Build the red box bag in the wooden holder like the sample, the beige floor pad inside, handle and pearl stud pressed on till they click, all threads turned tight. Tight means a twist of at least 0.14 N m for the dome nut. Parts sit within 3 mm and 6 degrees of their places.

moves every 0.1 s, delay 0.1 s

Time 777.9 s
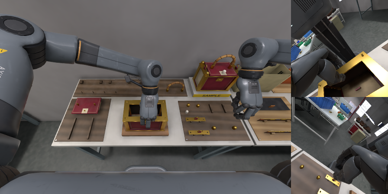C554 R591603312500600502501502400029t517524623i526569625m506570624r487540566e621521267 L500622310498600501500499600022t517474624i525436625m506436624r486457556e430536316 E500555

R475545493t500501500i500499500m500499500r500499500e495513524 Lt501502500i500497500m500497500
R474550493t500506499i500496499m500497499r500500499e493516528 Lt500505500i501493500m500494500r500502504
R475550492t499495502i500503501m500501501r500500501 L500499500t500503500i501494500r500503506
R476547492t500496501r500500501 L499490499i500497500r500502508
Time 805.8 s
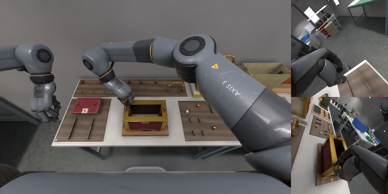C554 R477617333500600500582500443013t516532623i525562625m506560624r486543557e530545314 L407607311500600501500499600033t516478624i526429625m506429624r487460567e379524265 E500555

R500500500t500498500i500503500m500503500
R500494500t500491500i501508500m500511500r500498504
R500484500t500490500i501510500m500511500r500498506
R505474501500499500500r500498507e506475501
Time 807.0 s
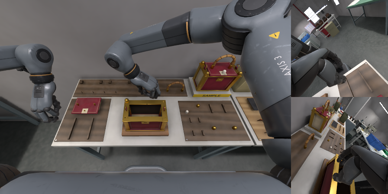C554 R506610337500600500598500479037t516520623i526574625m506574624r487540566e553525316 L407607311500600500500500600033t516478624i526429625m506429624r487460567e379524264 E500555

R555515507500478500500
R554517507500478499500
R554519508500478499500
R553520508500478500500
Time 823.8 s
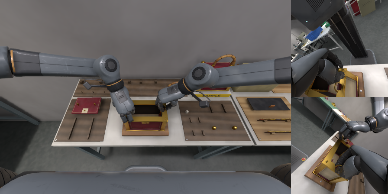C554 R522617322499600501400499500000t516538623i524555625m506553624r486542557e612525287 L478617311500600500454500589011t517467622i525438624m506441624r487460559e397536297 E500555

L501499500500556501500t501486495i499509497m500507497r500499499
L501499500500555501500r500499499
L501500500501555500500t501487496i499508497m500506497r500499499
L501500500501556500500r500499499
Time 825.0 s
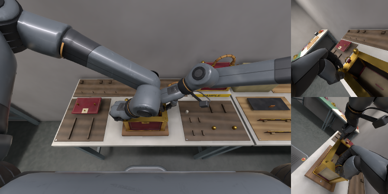C554 R522617322499600501400499500000t516538623i524555625m506553624r486542557e612525287 L478616311500600500591500459011t517467623i525438624m506441624r486457556e430523313 E500555

L500500500500522500500t501485495
Lt500486495i499509497m500506497
Lt500487495
Lt500487496i499508497
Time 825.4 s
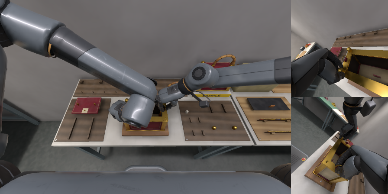C554 R522617322499600501400499500000t516538623i524555625m506553624r486542557e612525287 L478617311500600501577501436011t517467623i525439624m506441624r486457556e429519312 E500555

Lt501489497i500506498m500505498
Lt500496499i500502499m500502499
L500500501500497501500t501500500i500499500m500499500
L500500502500487501500t500501500i500499500m500499500
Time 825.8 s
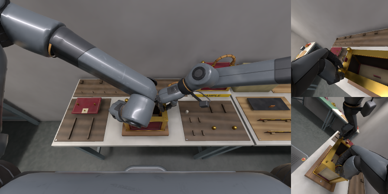C554 R522617322499600501400499500000t516538623i524555625m506553624r486542557e612525287 L478617311500600501578501437013t517468623i525438624m506440624r486457556e429519312 E500555

L500500502500474500500t500501500i500498500m500498500
L500500502500461499500t500502500i500498500m500498500
L500500501500450500500t500503500i500497500m500497500
L500500501500446500500e496518504
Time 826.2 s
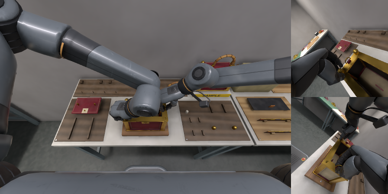C554 R522617322499600501400499500000t516538623i524555625m506553624r486542557e612525287 L478616311500600501597500477018t516471623i525436624m506437624r486457556e430523313 E500555

L500499500500445500500i500498500m500496500r500501502
L500497500500445499500r500501505
L499495500500445499500i500499500r500500506
L499494501500445500500t500501500r500501506
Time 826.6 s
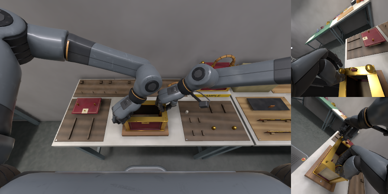C554 R522618322499600501400499500000t516538623i524555625m506553624r486542557e612525287 L478616311500600501583500556023t516473623i525434624m506434624r487459560e426531314 E500555

L499495501500445500500r500501505e469505488
L499498501500445499500r500501504e465504484
L499500500500445499500
L499500500500445499500
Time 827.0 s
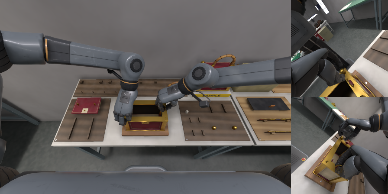C554 R522617322499600501400499500000t516538623i524555625m506553624r486542557e612525287 L478614311499600501515499599024t516473623i525433624m506433624r487460566e413534309 E500555

L499500500500445500500
L499502499500445500500e463496468
L499505499500445499500
L499506499501444499500
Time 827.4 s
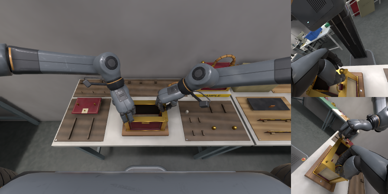C554 R522617322499600501400499500000t516538623i524555625m506553624r486542557e612525287 L477615311498600500438499578024t516473623i525433624m506433624r487459566e397535297 E500555

L499507499501445499500
L500504499501448499500
L501502498500450500500e488481473
L502500498500458500500
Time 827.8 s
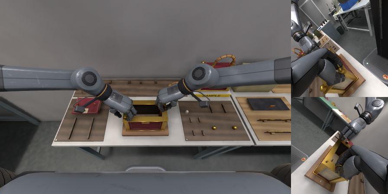C554 R522617322499600501400499500000t516538623i524555625m506553624r486542557e612525287 L477617311498600500400498509024t516473623i525433624m506433624r487459566e385532282 E500555

Rt508538479 L502499499501468499500
L501500499500475499500e507477499
L501500500500484500500
hold
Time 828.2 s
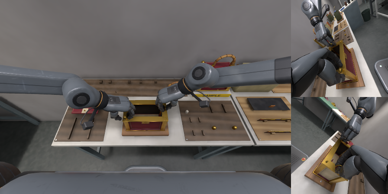C554 R522617322499600501400499500000t516538623i524555625m506553624r486542557e612525287 L477617310499600500407499464024t516473623i525433624m506433624r487459566e385522278 E500555

L500500500
hold
hold
L501500500499501499500t501499500i500501500m500502500
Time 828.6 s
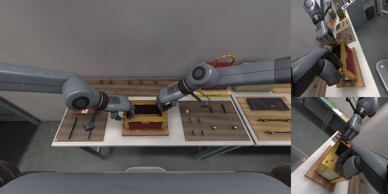C554 R522617322499600501400499500000t516538623i524555625m506553624r486542557e612525287 L477617310499600501408499462024t516473623i525433624m506433624r487459566e386520278 E500555

L501501500499502499500t501496500i500504500m500504500
Lm500504500
L500501500500501500500i500504500m500504500
L500500500500502500500t500497500i500504500m500503500
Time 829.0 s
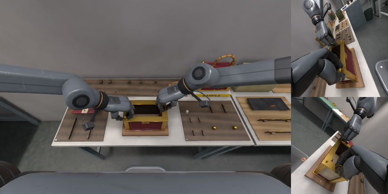C554 R522617322499600501400499500000t516538623i524555625m506553624r486542557e612525287 L477617310500600500407500463017t517470623i525436624m506437624r487459566e386521278 E500555

L500500500500503500500i500499500m500499500
L500500500500512500500t500499500i500500499m500501500
L500500501500522500500t501490497i499507498m500506498r500500499
L499501501500533500500t502477491i499513496m500513494r500500497
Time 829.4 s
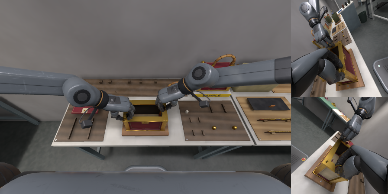C554 R522617322499600501400499500000t516538623i524555625m506553624r486542557e612525287 L477617310499600500403499476015t517468623i525437624m506437625r487459566e385523278 E500555

L500501501501542500500t503470486i499517494m500516492
Rm500479486 L500500501501549500500t503473488i499515494r500500497
L501500501500553500500t502474489i499515495m500515493r500500497
L501500501500555500500t502476490i499514495r500500497
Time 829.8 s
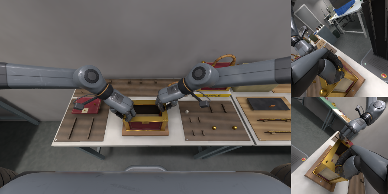C554 R522617322499600501400499500000t516538623i524555625m506553624r486542557e612525287 L477617310499600500408499539010t518465622i525439624m506439624r487459563e386531284 E500555

L501499501501555500500t502478491i499512496m500513494r500500497
L502500501501556500500t502480492i499511496m500511495r500500497
L502500501500556501500t501483494i499509497m500509496
L502500500501556501500t500485495i499508498r500499498e542497530
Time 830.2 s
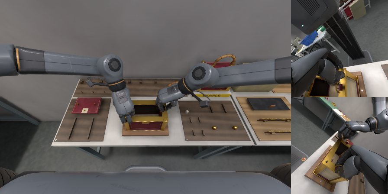C554 R522617322499600501400499499000t516538623i524555625m506553624r486542557e612525287 L478617310500600500466500594010t518466622i525439624m506439624r487459559e399536299 E500555

L502500500501556500500t500486496m500508497
L501500500501556500500t500487496i499507498r500499499
L502500500501556501500t500487496m500507497r500499499
L502500500501556501500t500488496i500506498m500506497r500499499
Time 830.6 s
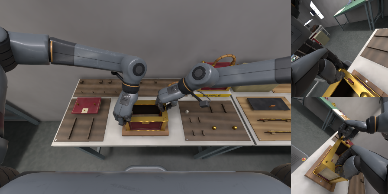C554 R522617322499600501400499499000t516538623i524555625m506553624r486542557e612525287 L478616311501600500546500589011t518467623i525439624m506440624r487458557e415535310 E500555

L501500499501556501500t500489496e529484508
L501500499501556500500
L501500499501556500500t500488496
L500500499501556500500t500486495i499508497m500507497
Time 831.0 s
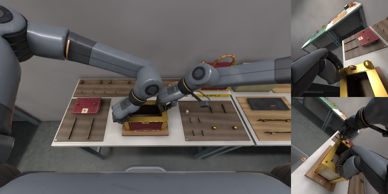C554 R522617322499600501400499499000t516538623i524555625m506553624r486542557e612525287 L478616310500600500596500527011t518467623i525439624m506440624r486457557e427530314 E500555

L500500499501557500500t500484495m500508496
L500500498501552500500i499509497e503478495
L499500498501543500500t500483494m500509496
L499500499501529500500
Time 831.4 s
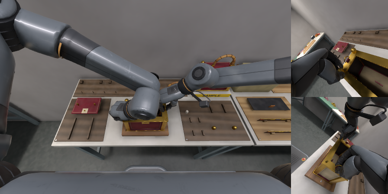C554 R522617322499600501400499499000t516538623i524555625m506553624r486542557e612525287 L478617310500600500588500452011t518466623i525439624m506439624r486457557e430522313 E500555

L499500499501513500500
Lt499484495
hold
hold
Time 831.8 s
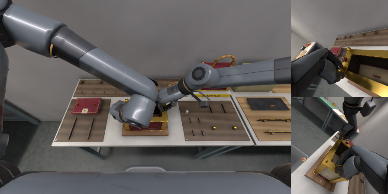C554 R522617322499600501400499499000t516538623i524555625m506553624r486542557e611525287 L478617310499600500577501437011t518466623i525439624m506439624r486457557e429519312 E500555

Lt500492497i500505498m500504498
L498501500500497500500t501500500i500501500m500501500
L498501500500486500500t500501500i500499500m500499500
L498501500501473500500t500501500i500498500m500498500
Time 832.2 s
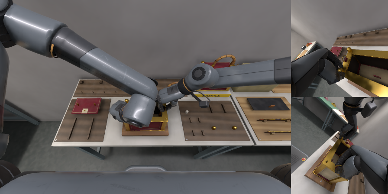C554 R522617322499600501400499499000t516538623i524555625m506553624r486542557e611525287 L478617310499600500580501440013t518468623i525438625m506439625r486457557e430519312 E500555

L499501501501459500500t500501500i500498500m500498500
L500500502500449500500t500502500i500498500m500497500
L500500502500445499500t500502500i500497500m500497500e494516502
L500498502501445499500t500502499
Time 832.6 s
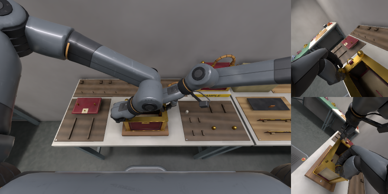C554 R522617322499600501400499499000t516538623i524555625m506553624r486542557e611525287 L478617310499600500600501500018t518470623i525435625m506436625r486457557e430526314 E500555

L500496501500445500500t499502500m500497500r500501504
Rt509537479 L499494501499445500500i500499500m500498500r500502506
L499495501500444500500r500502507
L499496501500445500500t500501500r500501505
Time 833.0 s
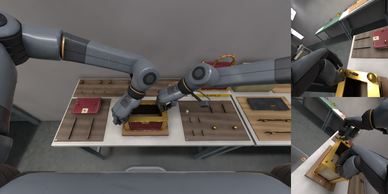C554 R522617322499600501400499499000t516538623i524555625m506553624r486542557e612525287 L478614311499600500568500573023t517473623i525433625m506433625r487459561e423531313 E500555

L499498501500445499500r500500504
L499500501500445499500e460502479
L499500500500445500500
L499501499500445500500
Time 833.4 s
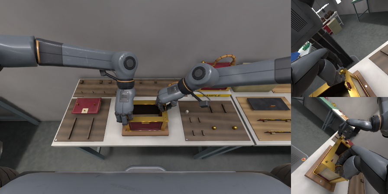C554 R522617322499600501400499499000t516538623i524555625m506553624r486542557e612525287 L478614311499600500492499600024t517473623i525433625m506433625r487460566e409535306 E500555

L499503499501445499500
L499505499501445499500
L499506499500445499500
L500506499500445500500e475489464
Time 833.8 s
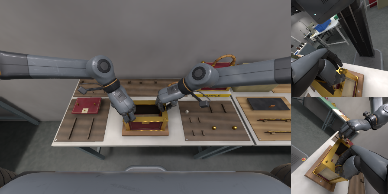C554 R522617322499600501400499499000t516538623i524555625m506553624r486542557e612525287 L477615310499600500421499562024t517474623i525433625m506433625r487459566e392534293 E500555

L500504499501449500500
L501502498501452500500
L501500498501459499500e497479483
L501499499501469499500
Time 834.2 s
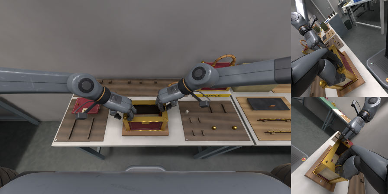C554 R522617322499600501400499499000t516538623i524555625m506553624r486542557e612525287 L477617310498600500400498491024t517474623i525433625m506433625r487459566e384529280 E500555

L501499499500475500500
L501500500499485500500
L501500501499494500500
hold
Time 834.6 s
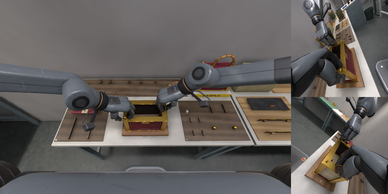C554 R522617322499600501400499499000t517538623i524555625m506553624r486542557e611525287 L477617310499600500407499462024t517474623i525433625m506433625r487459566e386520278 E500555

L500500500500500500500
Lt500499500i500502500m500502500
L500500500500501500500t500496500i500505500m500505500
L501501499500502500500m500505500
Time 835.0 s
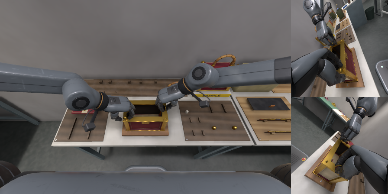C554 R522617322499600501400499499000t517538623i524555625m506553624r486542557e612525287 L477617310499600500408499462023t517473623i525434625m506434625r487459566e386520278 E500555

Li500505500m500505500
L500501500500501500500t500497501i500499500m500501500
L500501500500502500500i500499500
L499500500500503500500t500501500i500502500m500501500
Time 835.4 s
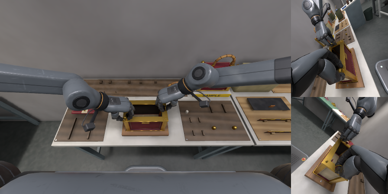C554 R522617322499600501400499499000t517538623i524555625m506553624r486542557e612525287 L477617310499600500407499464016t517469624i525437625m506438625r487459566e386521278 E500555

L500500501500510500500t500494497i499507498m500505498r500500499
L500500501500519500500t501491497i499508498m500507498r500500497
L499501501500530500500
L499500501500541500500t501488497i499508498m500506498r500500497
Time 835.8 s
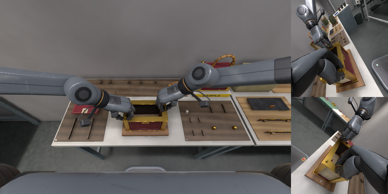C554 R522617322499600501400499499000t517538623i524555625m506553624r486542557e612525287 L477617310499600500401499484012t517467623i525438625m506439625r487459564e384524278 E500555

L500500501500548500500t501486495i499510497m500508496r500500497
L500500501500552500500t501485495m500509496
L500499500500555500500i499510496r500500497
L501499500500556500500
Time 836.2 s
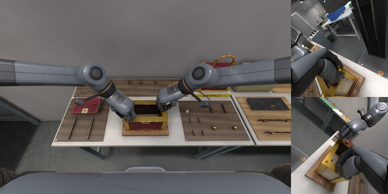C554 R522617322499600501400499499000t517538623i524555625m506553624r486542557e612525287 L477617310499600501415499553011t518467623i525439625m506440624r487459561e388532287 E500555

L501499500500555500500t501486495i499509497r500499497
Rt508537480i498475487m500479485 L501499500500555500500m500507497e540500534
L501499500500556501500r500499498
L501499500500556501500r500499499
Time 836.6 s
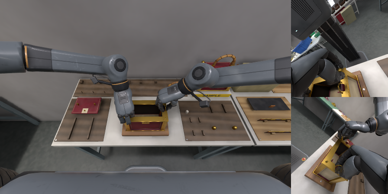C554 R522617322499600501400499499000t517538623i524555625m506553623r486542557e612525287 L478617310501600501482500598011t517467623i525439624m506440624r487458558e402535302 E500555

L501499500501556501500i499508497m500506497r500499499
L501499500501556501500
L501499499501555501500
L501499499500555500500e530485508
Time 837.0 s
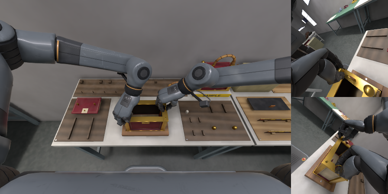C554 R522617322499600501400499499000t516537623i524555625m506553623r486542557e612525287 L478617310500600500560500580011t518467623i525439624m506440624r486457557e419534312 E500555

L501499499500556500500
L501499498501556500500
L501499498501556500500
L500499498501556500500
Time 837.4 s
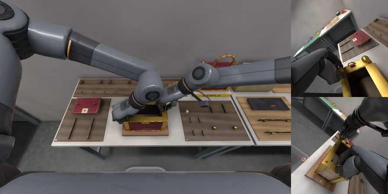C554 R522617322499600501400499499000t516537623i524555625m506553623r486542557e612525287 L478617310500600500599500511011t518467623i525439625m506440624r486457557e429528314 E500555

L500499498501553500500t500485495i499511497m500508497
L500499498501544500500e500479494
L500499499500532500500
L500499499500516500500t500486495i499510496
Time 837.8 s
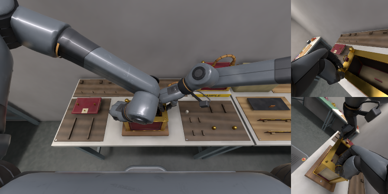C554 R522617322499600501400499499000t516537623i524555625m506553623r486542557e612525287 L479617310499600500583501444011t518467622i525438625m506440624r486457557e431521312 E500555

Lt500487496m500507497
Lt499488496i499509497
hold
Lt500493498i500506498m500504498
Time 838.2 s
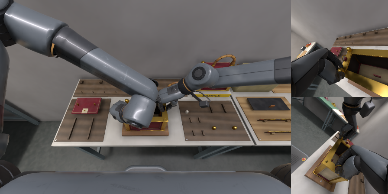C554 R522617322499600501400499499000t516537623i524555625m506553623r486542557e612525287 L479617310499600500577501437011t517467623i525438625m506440625r486457557e431519312 E500555

Lt500499500i500501500m500501500
L500499499501494499500t500501500i500499500m500499500
L500499499501482499500t500501500i500499500m500499500
L500500500500469499500t500502499i500499499m500498499
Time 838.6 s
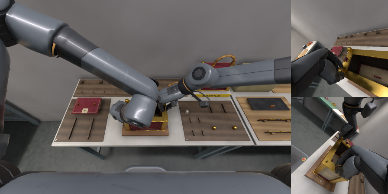C554 R522617322499600501400499499000t516537623i524555625m506553623r486542557e612525287 L479617310499600501581501442015t517468623i525436625m506438625r486457557e431519312 E500555

L500500501500456499500t500503500i500498500m500498500
L500500501500448500500t500503500i500497500m500497500
L500500501500445500500t500501500i500497500
L500498502499444500500t500501501m500497500r500501503e487516500
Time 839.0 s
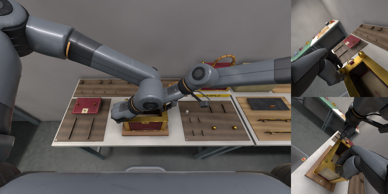C554 R522617322499600501400499499000t516537623i524555625m506553623r486542557e612525287 L479617310500600501600500505020t517471623i525434625m506436625r486457557e431526314 E500555

L499496502499444500500t500502501r500502506
L499495501500445500500m500498500r500502507
L499495501500445499500r500501506
L498496501500445499500t500501500r500500504
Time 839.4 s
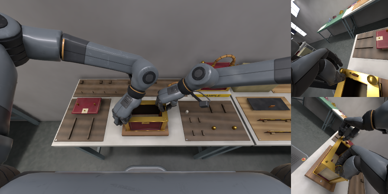C554 R522617322499600501400499499000t517537623i524555625m506553623r486542557e612525287 L478615310499600501563500577024t517473624i525432625m506433625r487460563e423532313 E500555

L498498500500445500500e465503483
L499500500500445500500
L499500500500445500500r500500501
L499501499500445499500
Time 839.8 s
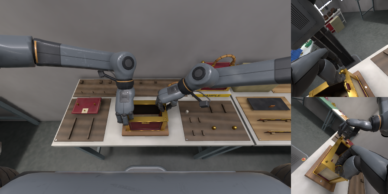C554 R522617322499600501400499499000t517537623i524555625m506553623r486542557e612525287 L478614310499600500486499599025t517473623i525432625m506433625r487459566e408534306 E500555

L499504499501445499500
L499506499501445500500
L500506499500445500500e469491462
L500506499501446499500e475488463
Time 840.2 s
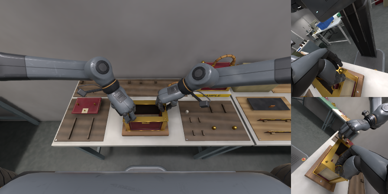C554 R522617322499600501400499499000t516537623i524555625m506552623r486542557e612525287 L478616310498600500417499556025t517473623i525432625m506433625r487460567e392534292 E500555

L500503499501450499500e481486467
L501501498501454500500
L502499498501463500500e499477488
L502499499501472499500
